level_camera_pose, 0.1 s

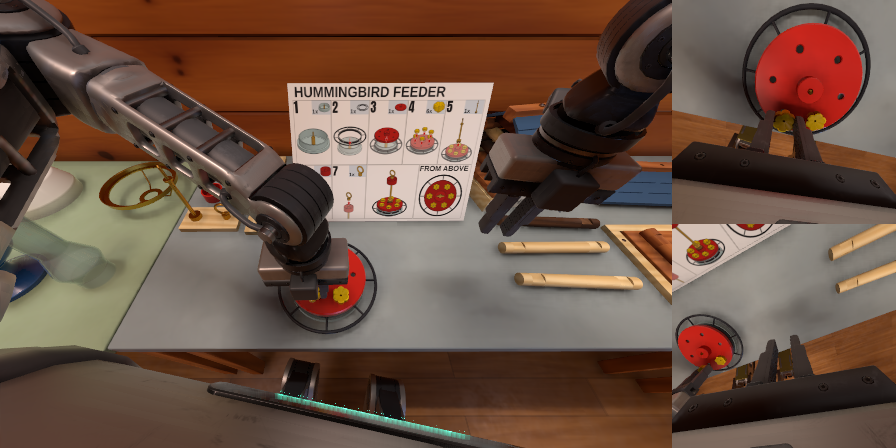R 228 248 195, 0 100 -1, 98 0 -17, 19. L -40 365 146, 0 100 0, 100 0 3, 27. Base. Head 10 52. Camera 445, 0 78 62, 100 0 0
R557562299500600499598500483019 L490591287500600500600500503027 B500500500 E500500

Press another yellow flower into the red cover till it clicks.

L490591287500600500600500503000 E500499
